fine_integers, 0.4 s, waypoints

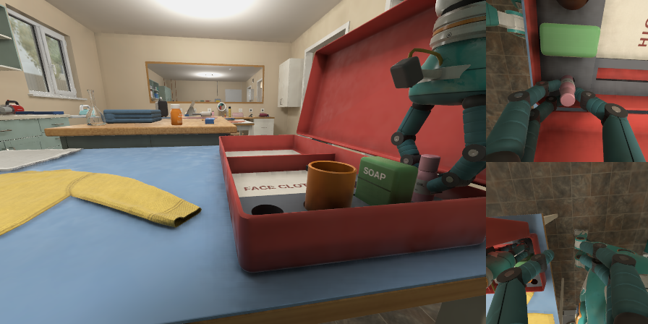R 203 -328 239, 0 0 -100, -100 0 0, 39, tips 0 -28 145, 12 27 147, -12 27 147. L 382 -280 67, 0 1 -100, 100 1 0, 10, tips 0 17 145, 12 -16 146, -12 -4 145. Base. Head -8 15. Camera 187 -13 146, 96 -14 -26, -14 -99 0
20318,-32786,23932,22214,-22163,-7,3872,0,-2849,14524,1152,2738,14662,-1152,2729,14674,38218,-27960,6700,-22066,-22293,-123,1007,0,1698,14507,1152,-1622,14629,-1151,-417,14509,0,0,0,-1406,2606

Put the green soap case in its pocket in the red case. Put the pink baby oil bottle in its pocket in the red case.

20314,-32790,23931,22214,-22162,-8,3898,0,-2806,14518,1151,2749,14656,-1152,2740,14668,38210,-27966,6700,-22064,-22294,-128,972,0,1812,14516,1151,-1723,14629,-1152,-516,14508,-2,26,0,-1406,2606
